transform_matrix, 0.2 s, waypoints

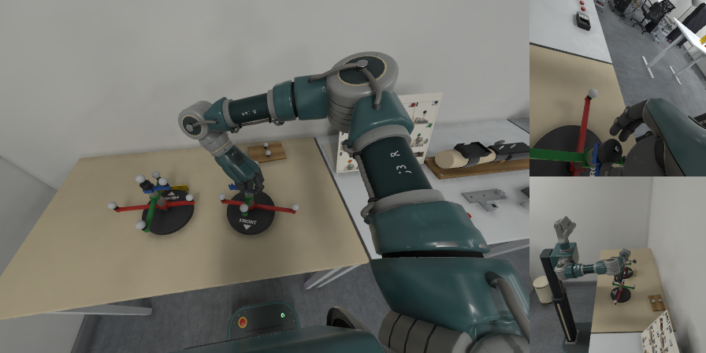R 447 -5 189, 0 0 -100, -63 -78 0, 37, tips 15 21 124, 24 73 126, 6 73 125, -10 40 66, -21 39 59. Base. Head -8 52. Camera 129 -11 631, 61 -9 -79, -14 -99 0
matrix: 0.779 -0.627 0.002 0.447 -0.627 -0.779 0.004 -0.005 -0.001 -0.005 -1.000 0.189; gripper: 0.037; thumb: 0.015 0.021 0.124; index: 0.024 0.073 0.126; middle: 0.006 0.073 0.125; ring: -0.010 0.040 0.066; little: -0.021 0.039 0.059
base: 0.000 0.000 0.000
head: -0.139 0.907

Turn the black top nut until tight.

matrix: 0.985 -0.171 0.008 0.449 -0.171 -0.985 -0.002 -0.007 0.008 0.000 -1.000 0.188; middle: 0.007 0.073 0.125
head: -0.138 0.907
